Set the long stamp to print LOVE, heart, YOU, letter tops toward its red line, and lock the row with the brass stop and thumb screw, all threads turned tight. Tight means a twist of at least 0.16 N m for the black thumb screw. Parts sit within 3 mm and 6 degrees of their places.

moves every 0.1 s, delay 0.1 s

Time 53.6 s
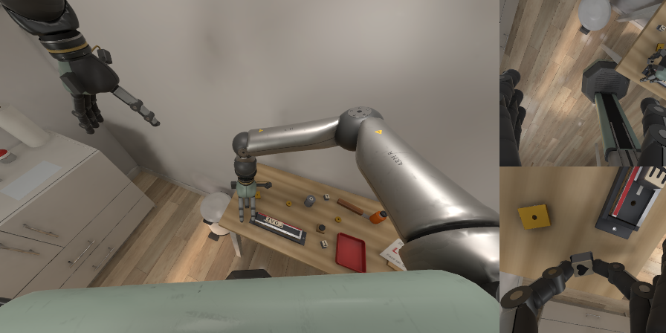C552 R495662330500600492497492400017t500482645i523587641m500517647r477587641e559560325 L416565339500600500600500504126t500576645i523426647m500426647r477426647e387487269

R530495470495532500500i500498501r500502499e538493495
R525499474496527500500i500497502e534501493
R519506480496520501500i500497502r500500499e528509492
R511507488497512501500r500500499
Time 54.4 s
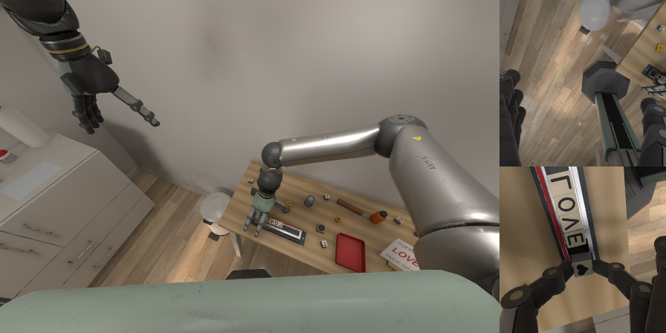C552 R508663316493599485449483416017t500482645i523582644m500517647r477584642e580563321 L416565339500600500600500504126t500576645i523426647m500426647r477426647e386487270

R502501499498499501500i500499500r500495502
R503505500496497502500i500497501m500489496
R503506500496497503500
R502505500i500497501
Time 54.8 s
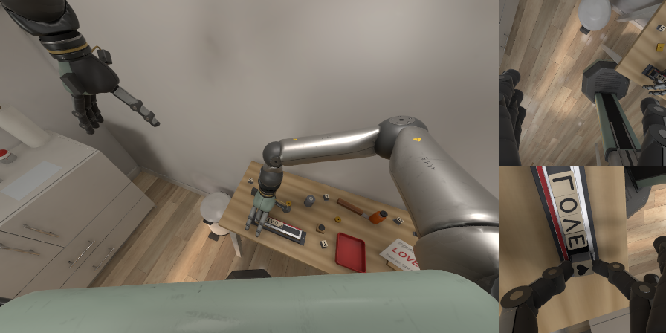C552 R508664316491598481451479415017t500482645i523581644m500517646r477578645e581563321 L416565339500600500600500504126t500576645i523426647m500426647r477426647e386487270

R502503500
R502501500
R501501500502500499500
R500502498506500497500
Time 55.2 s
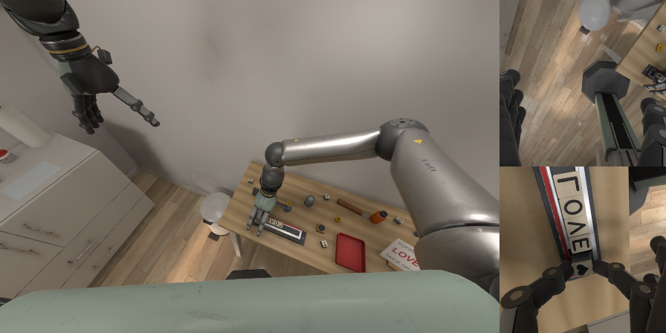C552 R509666317490598480452478415017t500482645i523578645m500517646r477578645e582565320 L416565339500600500600500504126t500576645i523426647m500426647r477426647e386487270

R500503496510500496500
R500504495513500495500
R502503495510500496500
R504501496505500498500
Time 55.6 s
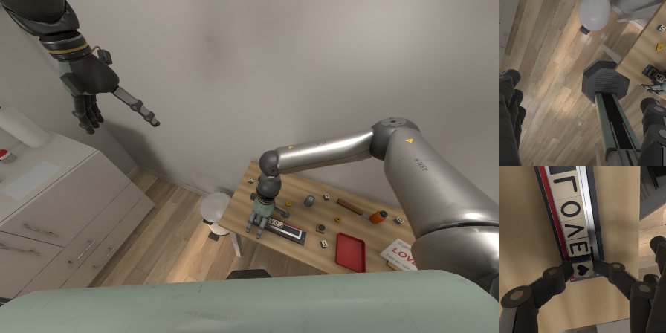C552 R509667315497600495451494413017t500482645i523578645m500517646r477578645e578565321 L416565339500600500600500504126t500576645i523426647m500426647r477426647e386487270

R507501496
R510501495
R512500494
R513500494
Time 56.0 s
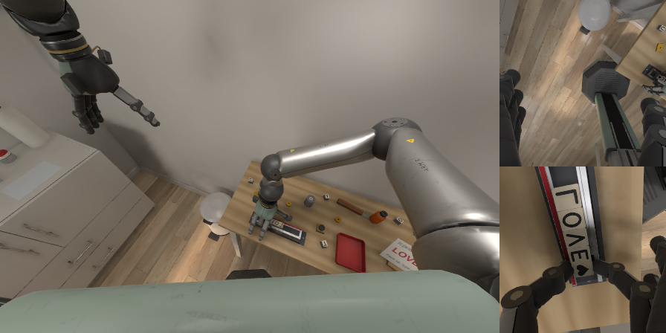C552 R512667314498600498451497413017t500482645i523578645m500517646r477578645e579565321 L416565339500600500600500504126t500576645i523426647m500426647r477426647e386487270

R511500494
hold
hold
hold
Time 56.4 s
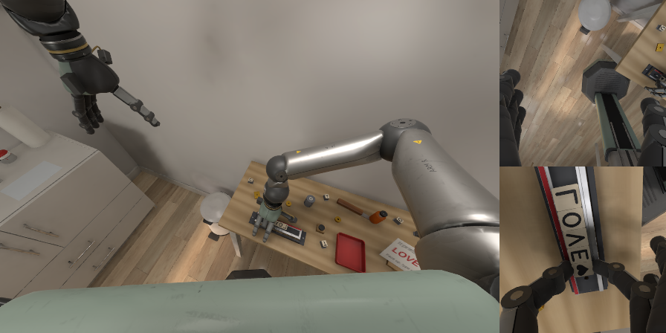C552 R515667313498600498451497413017t500482645i523578645m500517646r477578645e583565320 L416565339500600500600500504126t500576645i523426647m500426647r477426647e386487270

Rt500503499m500495498
R501499499t500499500m500499500
Rm500501500
R501498500t500499500
Rt500499500m500501500
R501496499t500498500i500502499m500501500r500502499
R506489501500499500500t500495500i500503499m500505500r500503499
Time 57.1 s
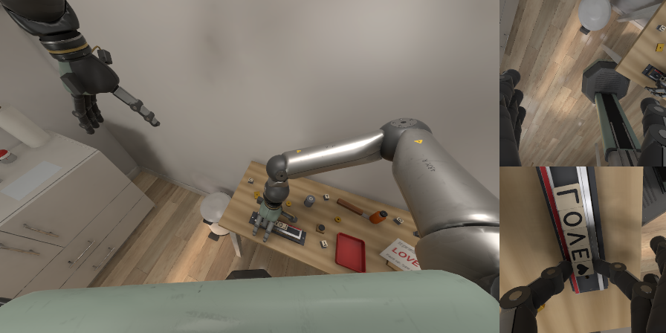C552 R515667313498600497451497413021t500480645i523578645m500519647r477578645e583564320 L416565339500600500600500504126t500576645i523426647m500426647r477426647e386487270

R514483505500497500500t500493500i500512493m500507500r500513493
R532487513500493500500i500516490r500517490e528482491
R549494520500490500500i500516490r500516490
R559497524500488500500i500513491r500513491
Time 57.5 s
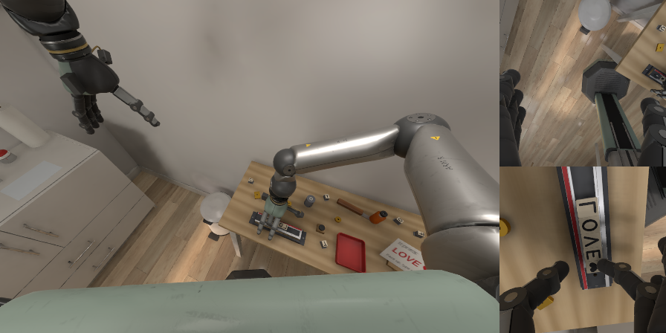C552 R522662316498600497456497410032t500475645i523587640m500525647r477588640e590559318 L416565339500600500600500504126t500576645i523426647m500426647r477426647e386487270

R560498524500488500500i500509494r500508494
R560498523500488500500r500505496
R558497524500488499500i500503497r500503497
R557497524500488499500e525490478
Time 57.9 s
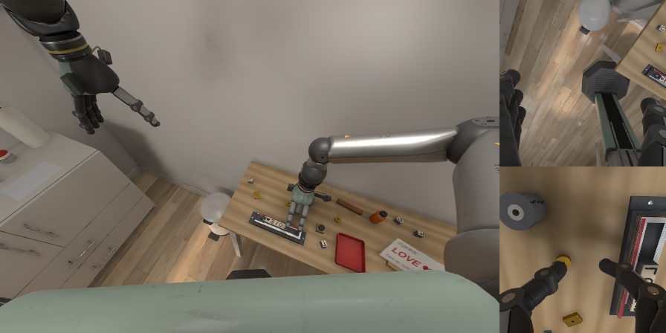C552 R548661327498600497473496404035t500473645i523601630m500526647r477600631e610554306 L416565339500600500600500504126t500576645i523426647m500426647r477426647e386487270

R558498523500488500500i500501499e521490481
R558499523500488500500
R554500522501488499500
R542505517501491499500
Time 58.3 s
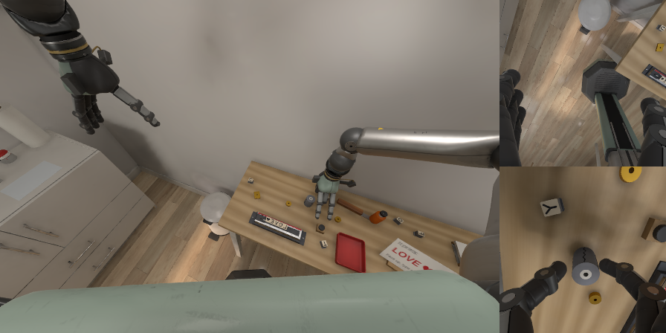C552 R573660337499600496490496401035t500473645i523603629m500526647r477602629e620550296 L416564339500600500600500504126t500576645i523426647m500426647r477426647e386487270

R528510511500494500500
R513507505
R502501501501499499500
hold
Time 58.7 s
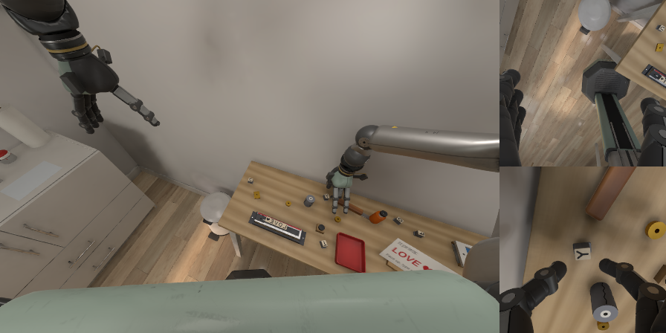C552 R587663343499600496500496400035t500473645i523603629m500526647r477602629e622551293 L416564339500600500600500504126t500576645i523426647m500426647r477426647e386487270

R499499498
hold
hold
R499500499
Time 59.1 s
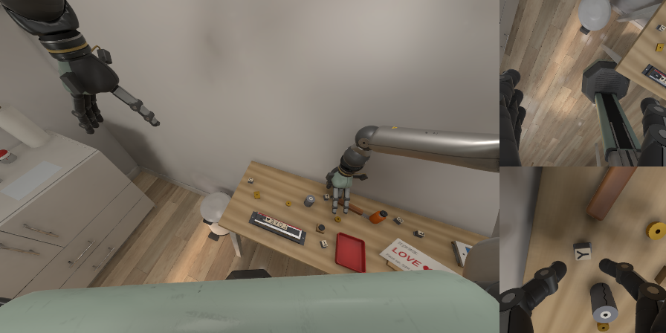C552 R587663343500600497501497400035t500473645i523603629m500526647r477602629e622551293 L416564339500600500600500504126t500576645i523426647m500426647r477426647e386487270

hold
hold
R499499499
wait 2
R499510498t500501500m500498500
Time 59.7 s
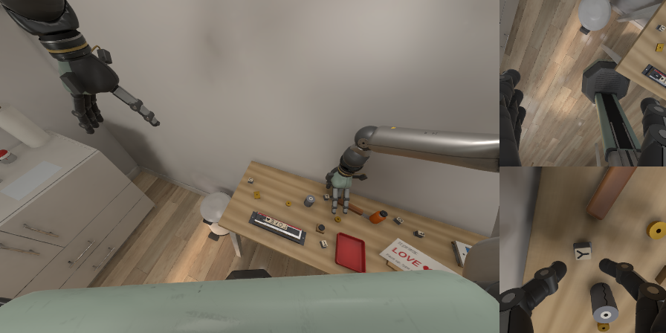C552 R586664343500600497501497400035t500473645i523603629m500526647r477602629e622551294 L416564339500600500600500504126t500576645i523426647m500426647r477426647e386487270

R498521497t500505499i500497502m500493498r500498502
R499520498t500502500i500501500m500498500r500501500
R500513499t500503499i500501500m500497499r500500501
R499508499t500499500m500502501r500501499
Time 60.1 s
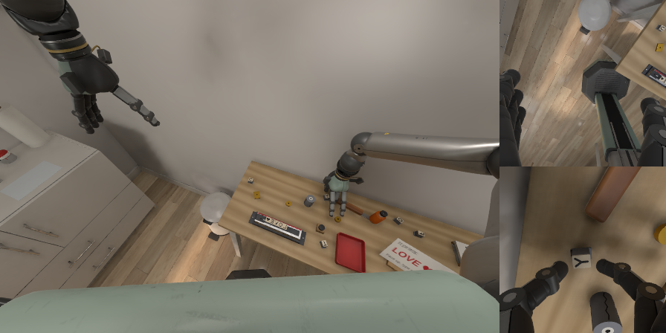C552 R586670343500600497501497400029t500475645i523601630m500522646r477602630e620554295 L416564339500600500600500504126t500576645i523426647m500426647r477426647e386487270

R499505498
Rt500499501
Ri500501499r500502498
hold
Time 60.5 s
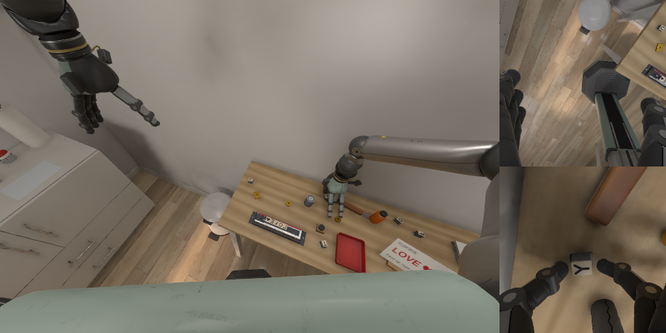C552 R586673343500600497501497400031t500474645i523601630m500524647r477599632e620556296 L416564339500600500600500504126t500576645i523426647m500426647r477426647e386487270

Rr500503498
Rt500503500m500498500r500503497
Rt500506500m500494500
Rm500491500
Rt500506500m500495500
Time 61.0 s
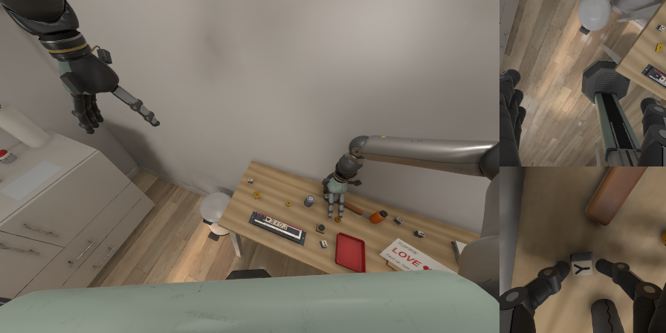C552 R586673343500600497501497400025t500477645i523601630m500521647r477602630e620556296 L416564339500600500600500504126t500576645i523426647m500426647r477426647e386487270

Rt500506500m500494500
Rt500502499m500498499
Rt500504498i500500499m500492497r500498502
Rt500506497i500496503m500488495r500494505
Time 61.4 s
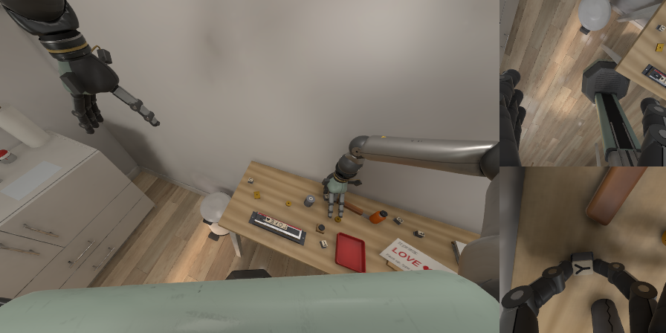C552 R586673343500600497501497400019t500481646i523601630m500517647r477602629e620556296 L416564339500600500600500504126t500576645i523426647m500426647r477426647e386487270

Ri500493506m500489496
Rt500507498i500493505r500494505
R499496499i500495503r500494505
R496485498i500496502r500493505e500491501
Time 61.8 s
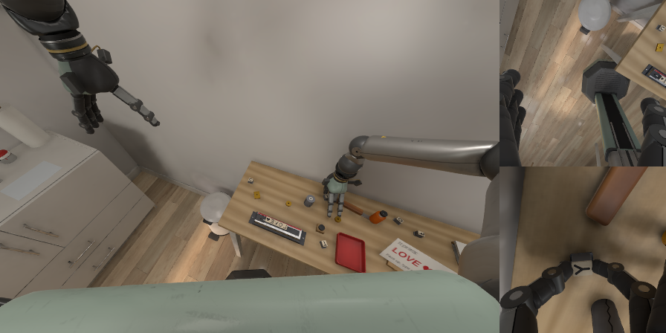C552 R586673343500600497501497400017t500481645i523592638m500516646r477596634e620556296 L416564339500600500600500504126t500576645i523426647m500426647r477426647e386487270

R490474496499501500500i500494504r500493505
R476467491498503500500i500493504r500493504
R461467486498506500500i500493504r500493504
R450478483498507500500r500493504
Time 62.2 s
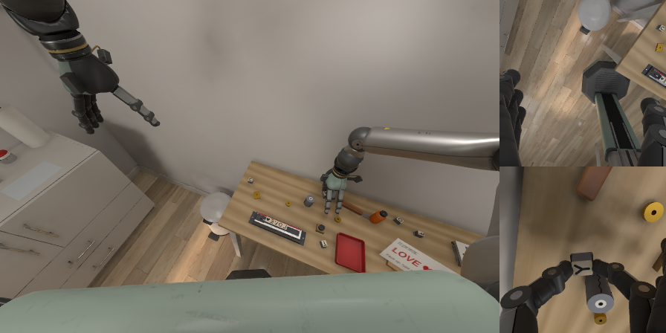C552 R578662340500600496497496400017t500481645i523586642m500516646r477588640e620551295 L416564339500600500600500504126t500576645i523426647m500426647r477426647e386487270

R445492481497508500500i500496502r500493504
R443498480497509500500e472503527
R443499480497509501500i500496502r500496502e471503525
R443499480497508501500e469508524
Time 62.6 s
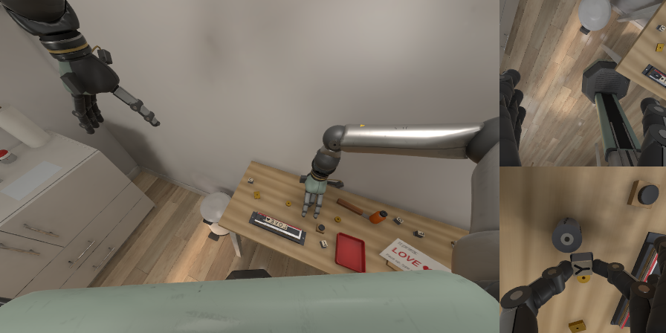C552 R554658332499600492484492402017t500481645i523581644m500516646r477581644e612551304 L416565339500600500600500504126t500576645i523426647m500426647r477426647e386487270

R443500479497508501500e464509525
R443500479497509501500
R443500480497509501500i500499500r500498500
R444502480497509501500
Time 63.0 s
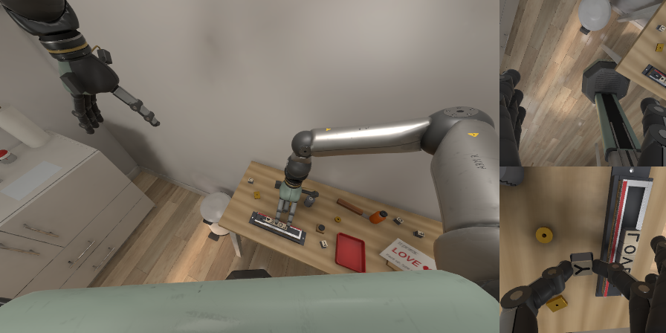C552 R529658323497599488472487405017t500481645i523579645m500516646r477580645e598554314 L416565339500600500600500504126t500576645i523426647m500426647r477426647e386487270

R449504482498508501500
R461510485499506502500
R475513491499504502500
R490509495
